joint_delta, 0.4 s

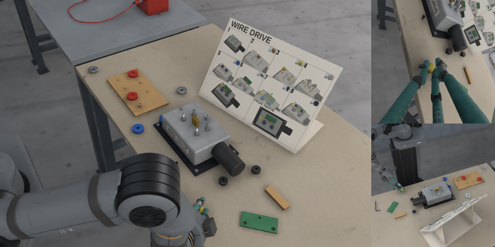R joints 90 -59 62 121 94 66 -111, 498 -158 27, 64 51 -58, 46 35 82, 21. Torso joints 801. Base. Camera 161 -584 877, 39 60 -70, 84 -54 2

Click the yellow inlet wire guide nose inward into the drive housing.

R459506398538472457582490 B500500500
